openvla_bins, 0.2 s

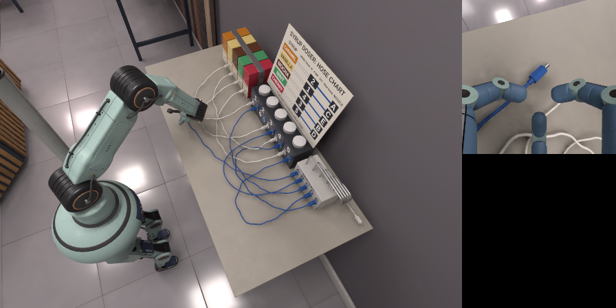R -229 -202 1308, -36 -10 93, 51 -86 10, 32, tips 0 -24 133, 20 12 133, -21 12 133. Base. Camera 1086, -1 -49 -87

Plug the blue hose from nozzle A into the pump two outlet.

117 120 142 128 127 126 57 128 128 128 128 128 128 128 128 128 128 128 128
